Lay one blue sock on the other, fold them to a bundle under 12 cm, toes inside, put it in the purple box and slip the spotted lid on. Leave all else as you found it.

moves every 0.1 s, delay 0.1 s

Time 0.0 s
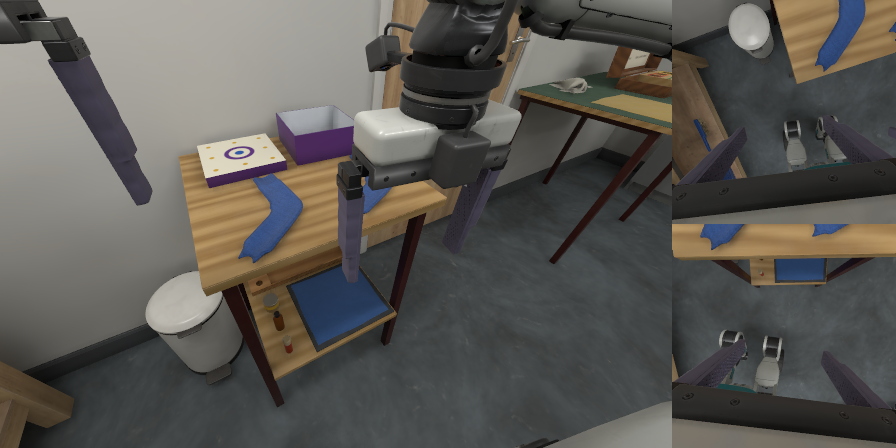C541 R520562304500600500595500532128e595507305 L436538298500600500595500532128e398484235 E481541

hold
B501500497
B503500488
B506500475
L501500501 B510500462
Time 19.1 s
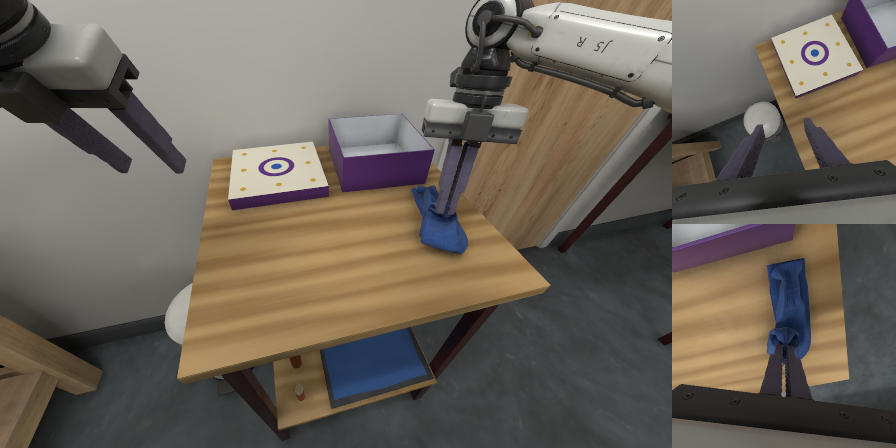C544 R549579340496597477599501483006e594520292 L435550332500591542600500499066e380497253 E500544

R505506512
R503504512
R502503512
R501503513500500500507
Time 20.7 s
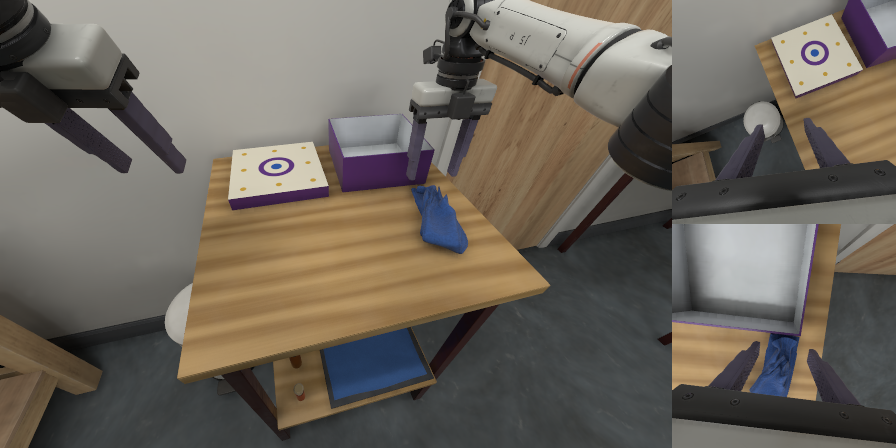C544 R550579369501600496599499514080e571521300 L435550332500591542600500499066e380497253 E500544

R500500500
hold
R500506499
R500517496498500500500
R501524495
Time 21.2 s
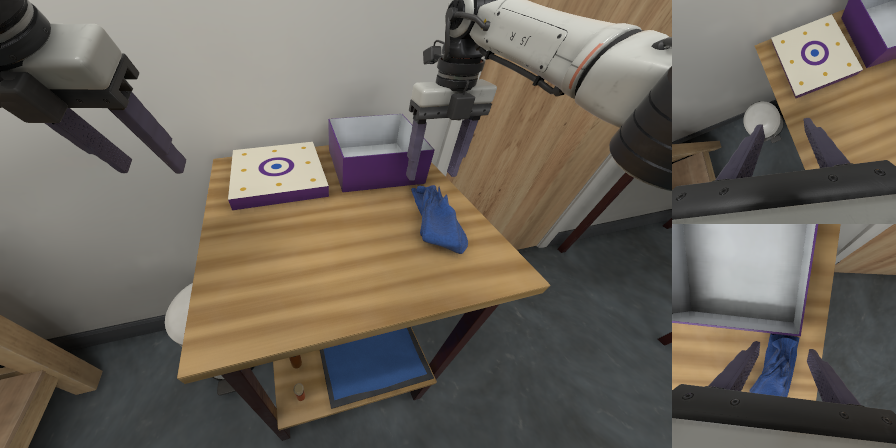C544 R550580369501600497599499514080e572522300 L435550332500591542600500499066e380497253 E500544

R500524495498500500500
R501519497498500500460
R500513499499500500460
R500508500500500500460
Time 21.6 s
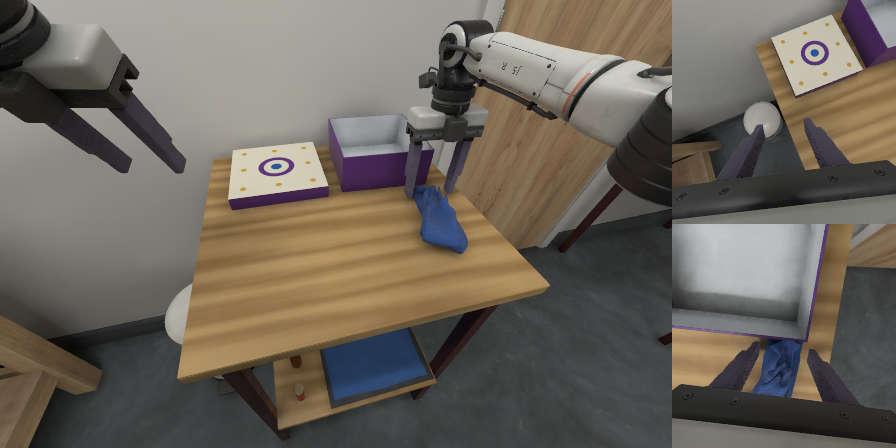C544 R550589367501600493599500514080e574526300 L435550332500591542600500499066e380497253 E500544

R500503500500500500460
R500501500500500500490
R500500500500500500490
R501500500500500500490
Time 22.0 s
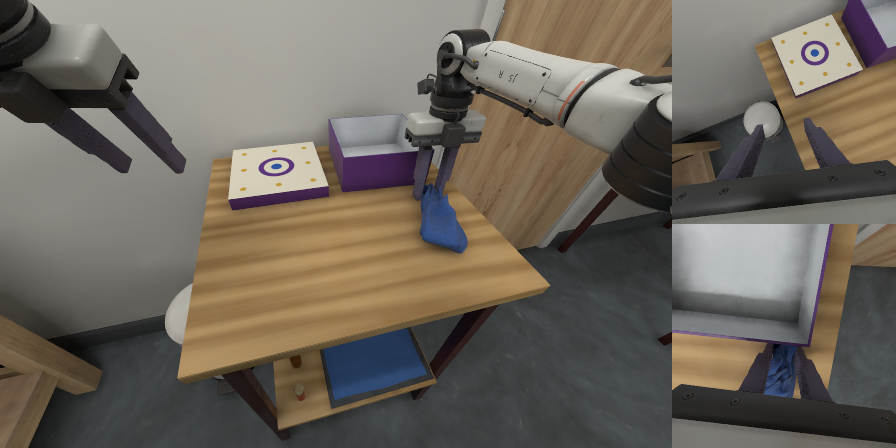C544 R550591367501600493599500514037e574527300 L435550332500591542600500499066e380497253 E500544

R500501500500500500490
R500500500500500500490
R500500500500500500490
R500500500500500500490
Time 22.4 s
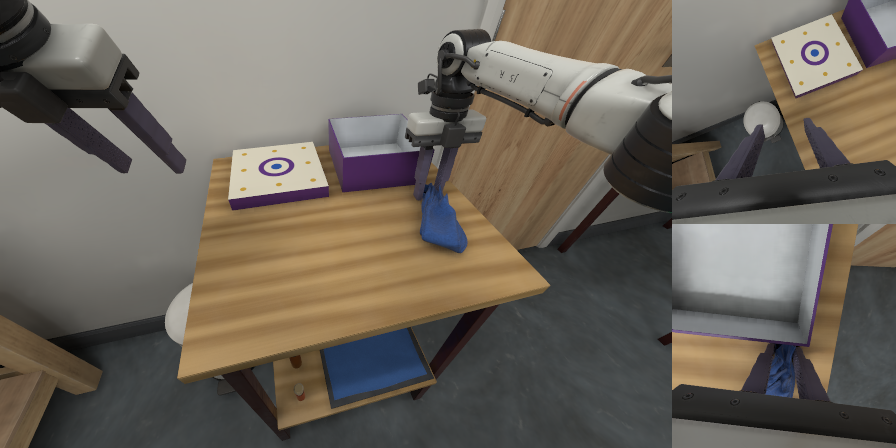C544 R550591367501600493599500514027e574527300 L435550332500591542600500499066e380497253 E500544

R500500500500500500490
R500500500500500500490
R500500500500500500492
hold
